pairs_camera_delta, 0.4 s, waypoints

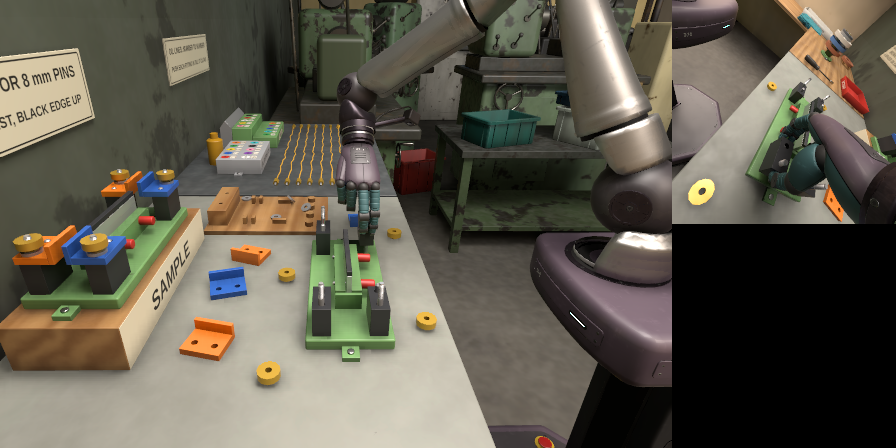R 55 -8 768, 0 89 45, 1 45 -89, 49, tips 14 15 124, 23 79 126, 6 79 125, -10 42 56, -22 42 51. Base. Camera 408, 1 -90 -44

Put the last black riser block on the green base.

position x=+0 y=+19 z=+9 rotation rx=+0.0 ry=+0.0 rz=+0.1 grip=-15 thumb thumb_x=+1 thumb_y=+18 thumb_z=-3 index index_x=-1 index_y=-10 index_z=-1 middle middle_x=+0 middle_y=-10 middle_z=-2 ring ring_x=-1 ring_y=+0 ring_z=+1 little little_x=+1 little_y=-1 little_z=+1 | base forward=+0 left=+0 turn_left=+0.0
